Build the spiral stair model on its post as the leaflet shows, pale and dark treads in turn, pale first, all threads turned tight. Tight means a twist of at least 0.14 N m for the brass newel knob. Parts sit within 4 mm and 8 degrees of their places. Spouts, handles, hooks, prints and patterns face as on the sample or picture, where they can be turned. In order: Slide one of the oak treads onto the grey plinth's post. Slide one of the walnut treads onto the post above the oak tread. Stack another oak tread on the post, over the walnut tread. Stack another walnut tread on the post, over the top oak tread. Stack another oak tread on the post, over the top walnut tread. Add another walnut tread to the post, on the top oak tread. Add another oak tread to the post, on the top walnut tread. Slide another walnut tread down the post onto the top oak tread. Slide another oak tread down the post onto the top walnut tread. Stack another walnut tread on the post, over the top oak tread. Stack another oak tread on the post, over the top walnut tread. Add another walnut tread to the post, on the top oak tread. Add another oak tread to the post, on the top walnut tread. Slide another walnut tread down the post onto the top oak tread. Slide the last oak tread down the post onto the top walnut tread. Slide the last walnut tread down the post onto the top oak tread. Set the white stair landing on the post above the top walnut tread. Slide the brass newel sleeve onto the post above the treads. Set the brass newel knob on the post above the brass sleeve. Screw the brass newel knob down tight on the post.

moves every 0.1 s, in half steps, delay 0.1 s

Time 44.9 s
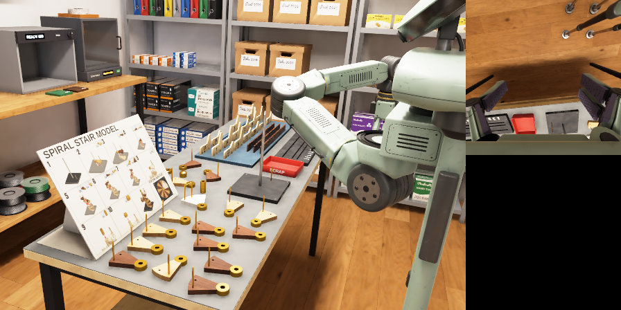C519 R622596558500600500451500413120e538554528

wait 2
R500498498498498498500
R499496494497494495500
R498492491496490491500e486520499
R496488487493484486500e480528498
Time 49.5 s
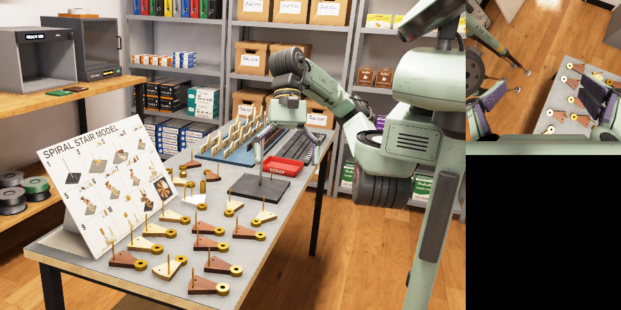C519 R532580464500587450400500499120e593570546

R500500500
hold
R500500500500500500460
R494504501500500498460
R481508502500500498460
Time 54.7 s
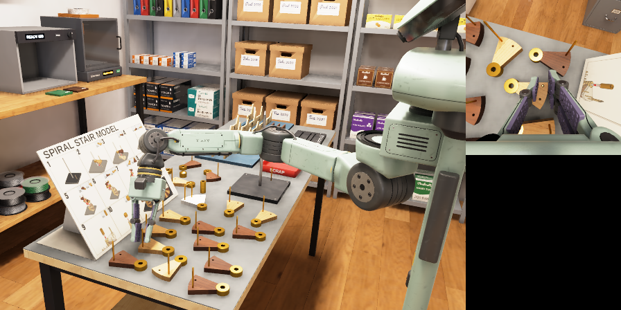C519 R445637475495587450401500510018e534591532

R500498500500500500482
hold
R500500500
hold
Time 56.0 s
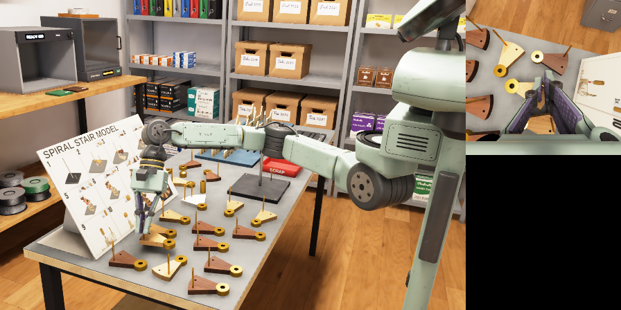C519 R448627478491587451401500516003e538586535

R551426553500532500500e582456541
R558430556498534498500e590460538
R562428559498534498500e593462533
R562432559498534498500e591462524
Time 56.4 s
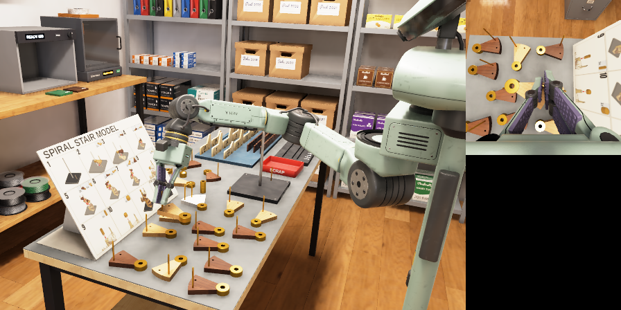C519 R460611490479587455409499541003e557577543

R564434560500534498500
R566434560500532500500
R566436560500532500500
R565438562498532498500
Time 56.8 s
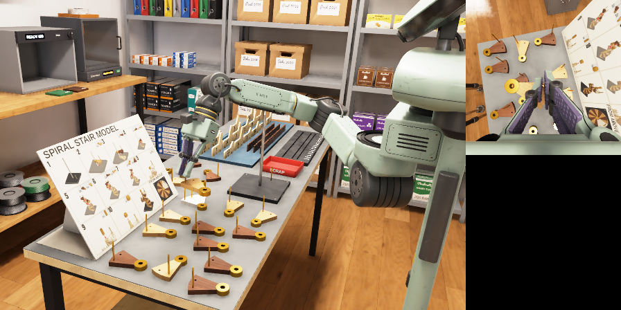C519 R474597503468587462422499563003e578569546

R565440562498532498500
R567440564500532500500
R569442565500532500500
R569444565500532498500
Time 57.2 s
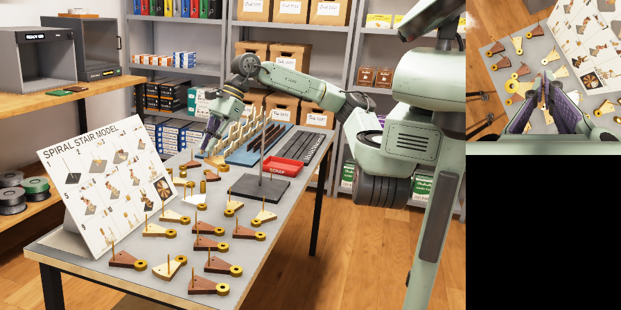C519 R489584516460586470440499580003e597564544

R568448567500532498500
R568450569498530500500
R567450573498530500500
R565452572500532498500
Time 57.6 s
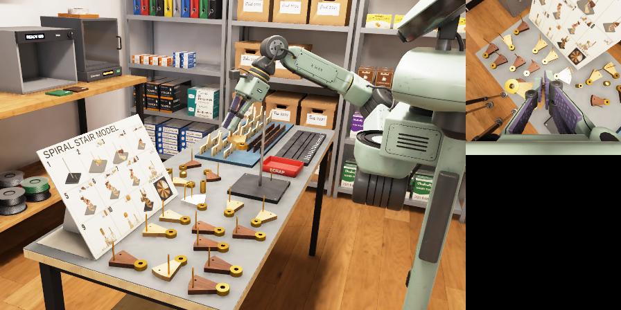C519 R504573531454586480460500592003e613560539

R565456574500532500500e557476469
R566460578500532500500
R563462582500530500500
R561466584500530498500
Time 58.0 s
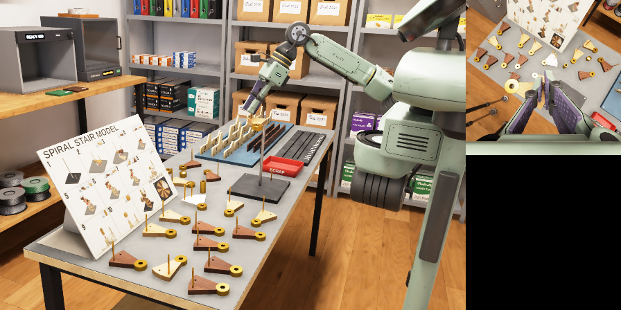C519 R518564548450586491483500599003e624556532

R560470587500532498500
R557476591500532500500
R553482594500532500500
R544490596502532500500
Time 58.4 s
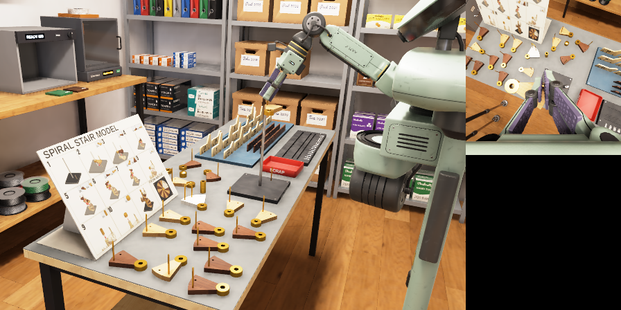C519 R531559568450587503507501600003e629553529

R538496595502530500500
R528502585500526498500
R517504569500522498500
R507504546502516500500
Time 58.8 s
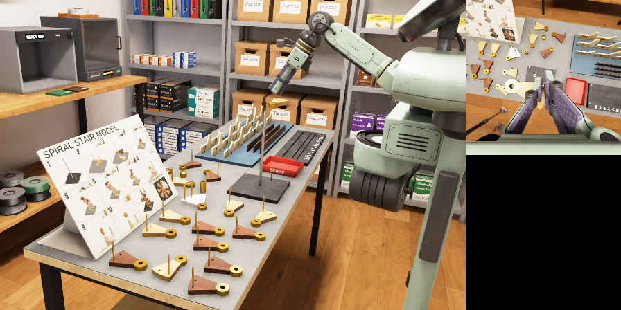C519 R538558586452587513526501597003e627552529

R502502529502510500500
hold
hold
hold
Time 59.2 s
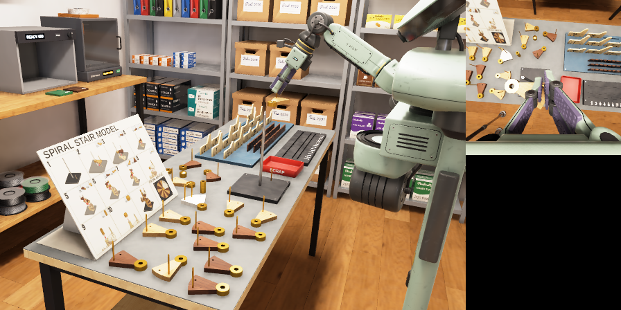C519 R538559590453587516531500595003e626552529

hold
R493504507
R487510514
R480518520
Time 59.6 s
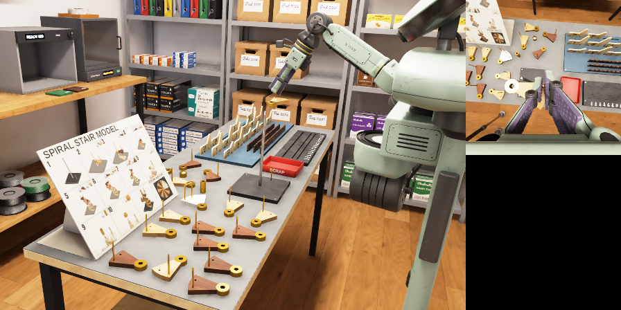C519 R537560591453587515530500595003e625552530

R479522522498502502500
R485524515
R493522507
R500520502
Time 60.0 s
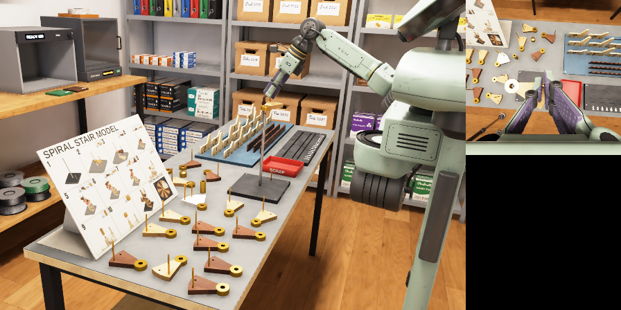C519 R533565594452587515531501595003e623554533

R502518500
R500516498
R500512500
R500506500
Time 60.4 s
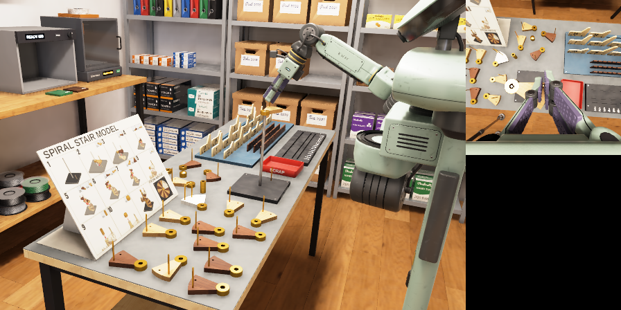C519 R533568594452587515531501595003e624556533

hold
hold
R500512500
R500528500
